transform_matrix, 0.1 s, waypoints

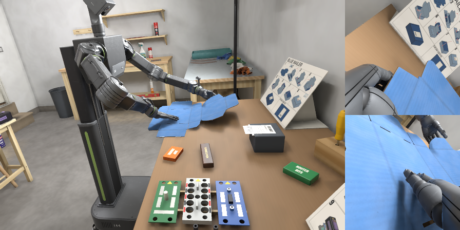R 364 -88 837, 7 5 -100, 75 65 9, 29, tips 47 87 63, 23 124 77, 3 135 78, -15 125 77, -33 104 70. L 643 131 929, 21 -98 -3, -89 -21 41, 65, tips 13 -1 105, 17 -78 106, 3 -78 105, -10 -79 102, -23 -79 90. Base. Camera 619 -1187 1360, -16 91 -38, 99 14 -10
right matrix: -0.654 0.754 0.068 0.364 0.757 0.652 0.052 -0.088 -0.005 0.086 -0.996 0.837; gripper: 0.029; thumb: 0.047 0.087 0.063; index: 0.023 0.124 0.077; middle: 0.003 0.135 0.078; ring: -0.015 0.125 0.077; little: -0.033 0.104 0.070
left matrix: 0.408 -0.888 0.214 0.643 0.057 -0.209 -0.976 0.131 0.911 0.410 -0.035 0.929; gripper: 0.065; thumb: 0.013 -0.001 0.105; index: 0.017 -0.078 0.106; middle: 0.003 -0.078 0.105; ring: -0.010 -0.079 0.102; little: -0.023 -0.079 0.090
base: 0.000 0.000 0.000

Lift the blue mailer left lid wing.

right matrix: -0.654 0.756 0.033 0.361 0.757 0.653 0.029 -0.089 0.000 0.044 -0.999 0.831; gripper: 0.013; thumb: 0.046 0.087 0.063; index: 0.023 0.118 0.084; middle: 0.004 0.120 0.094; ring: -0.014 0.118 0.085; little: -0.033 0.105 0.070
left matrix: 0.351 -0.934 0.064 0.578 0.012 -0.064 -0.998 0.123 0.936 0.351 -0.012 0.951; gripper: 0.027; thumb: 0.014 -0.029 0.103; index: 0.017 -0.064 0.106; middle: 0.003 -0.070 0.104; ring: -0.010 -0.073 0.102; little: -0.023 -0.075 0.091
base: 0.000 0.001 0.000
